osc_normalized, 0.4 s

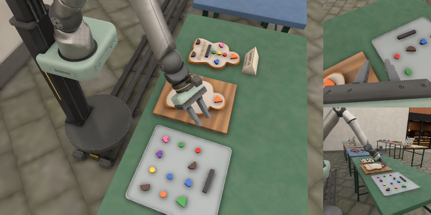R 622 -195 82, 64 -33 -69, -46 -89 1, 35. Camera 624 -662 783, -17 55 -82, 95 31 1

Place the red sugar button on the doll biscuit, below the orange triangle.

[-0.039, -0.410, -0.137, 0.003, 0.002, 0.056, 0.36]
